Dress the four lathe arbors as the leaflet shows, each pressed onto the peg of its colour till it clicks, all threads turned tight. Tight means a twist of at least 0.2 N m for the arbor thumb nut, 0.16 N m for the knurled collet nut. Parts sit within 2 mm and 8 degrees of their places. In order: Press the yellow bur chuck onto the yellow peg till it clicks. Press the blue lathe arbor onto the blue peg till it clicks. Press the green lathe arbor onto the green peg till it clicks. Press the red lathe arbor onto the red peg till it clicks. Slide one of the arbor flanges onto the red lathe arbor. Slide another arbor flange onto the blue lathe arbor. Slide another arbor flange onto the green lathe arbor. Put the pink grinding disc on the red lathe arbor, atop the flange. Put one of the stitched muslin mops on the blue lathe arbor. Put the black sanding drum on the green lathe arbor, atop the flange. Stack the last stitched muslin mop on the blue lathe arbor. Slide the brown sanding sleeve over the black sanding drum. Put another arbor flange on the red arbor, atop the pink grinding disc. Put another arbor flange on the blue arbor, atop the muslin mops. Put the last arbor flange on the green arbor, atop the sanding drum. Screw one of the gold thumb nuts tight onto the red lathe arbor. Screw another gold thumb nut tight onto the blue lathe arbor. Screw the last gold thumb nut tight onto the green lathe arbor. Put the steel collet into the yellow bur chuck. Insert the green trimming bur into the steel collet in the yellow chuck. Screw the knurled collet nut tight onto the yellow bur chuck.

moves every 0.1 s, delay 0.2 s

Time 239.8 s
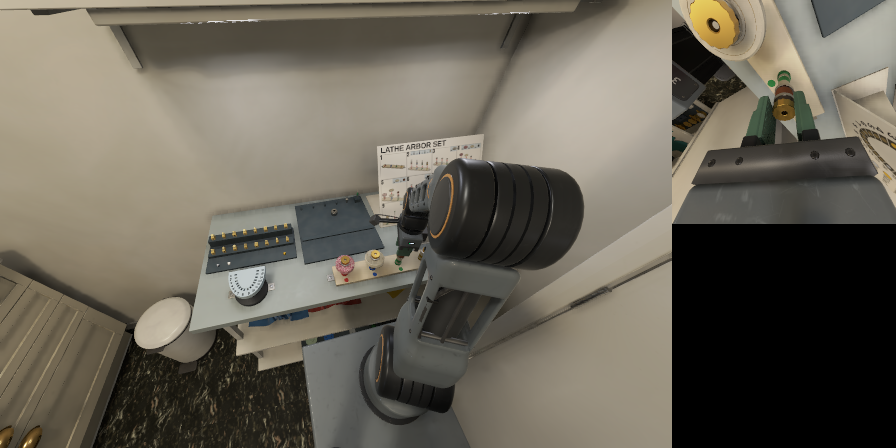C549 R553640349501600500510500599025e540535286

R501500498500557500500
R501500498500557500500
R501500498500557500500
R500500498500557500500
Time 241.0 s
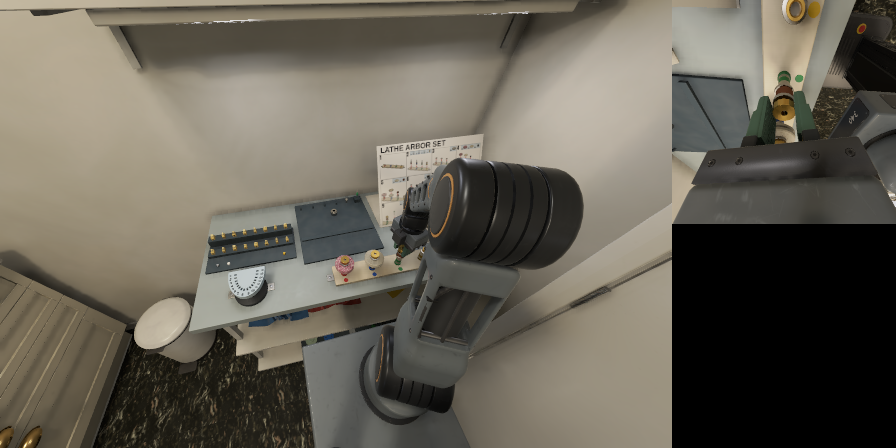C549 R553640349501600500541500409025e539535286

R498500499500556501500
R498500499500557500500
R499500499500557500500
R499500500500557500500
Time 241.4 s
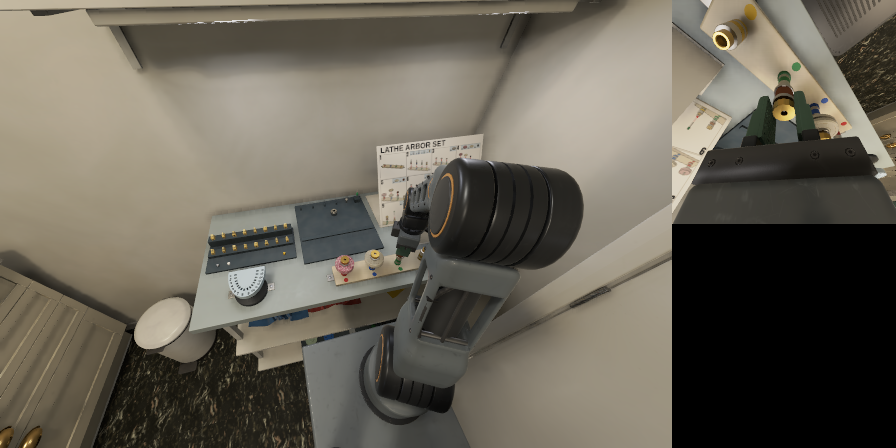C549 R553640349501600500460500408025e540535286

R499500500500557500500
R499500500500553500510
R499500500500533500508
R500500500500512500500
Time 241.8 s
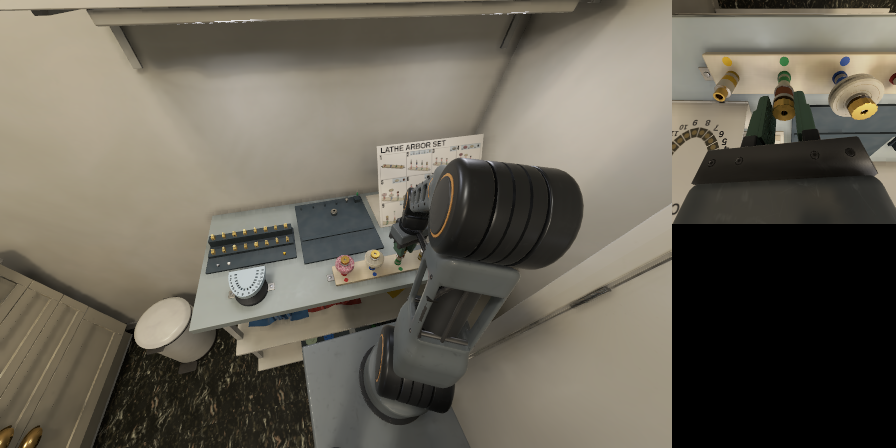C549 R553640349501600500405501469025e540535286

hold
hold
hold
hold
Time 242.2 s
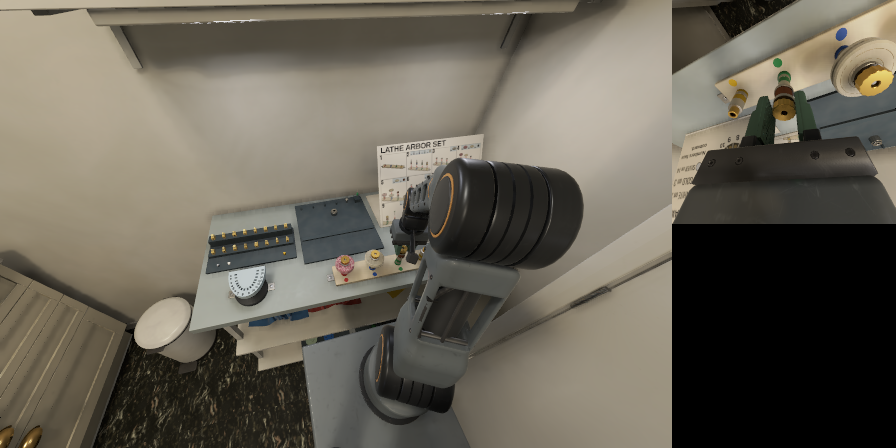C549 R553640348501600500400501498032e540535286

hold
R500500500500477500500
R500500500500454500500
R500500500500444500500
R500500500500443500500
